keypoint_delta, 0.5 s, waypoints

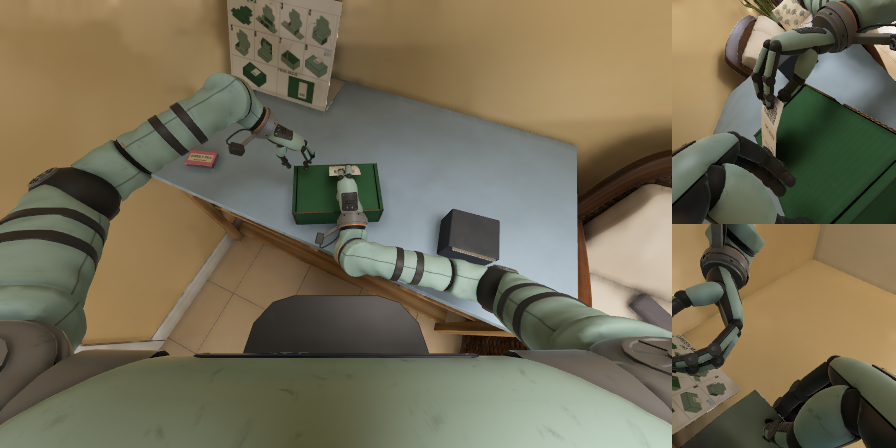R 19 443 341, -3 41 91, -4 -91 41, 0, tips 13 35 104, 17 43 105, 3 44 105. L -100 458 382, 0 100 -1, -100 0 -4, 29, tips 12 -18 105, 17 -59 105, 4 -60 105. Base. Head 0 57. Camera 1340, 0 91 42, 100 0 0

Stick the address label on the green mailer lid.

R498525485504500500504500500t500509497i500494498m500497498 L578515514508501502500499502t500500500i500499500m500501500 B500500500
